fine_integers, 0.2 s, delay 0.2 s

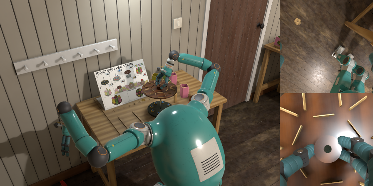R 436 -180 1013, 6 45 -89, 99 -14 0, 31, tips 0 -23 145, 12 24 146, -12 25 146. L 262 548 1010, 1 0 -100, 61 -79 0, 126, tips 0 75 145, 12 -74 147, -12 -74 147. Base. Camera -811 807 1998, 70 -46 -55, -57 -82 -3
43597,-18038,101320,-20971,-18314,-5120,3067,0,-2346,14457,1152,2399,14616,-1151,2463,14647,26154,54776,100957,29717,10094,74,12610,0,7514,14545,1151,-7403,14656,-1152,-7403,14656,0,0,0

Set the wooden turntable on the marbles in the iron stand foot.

43521,-19413,99827,-20987,-18336,-5043,1578,0,825,12862,1151,-167,13594,-1151,-341,13525,26160,54818,100904,29727,10099,61,12610,0,7514,14544,1152,-7403,14656,-1152,-7403,14656,7,-7,0
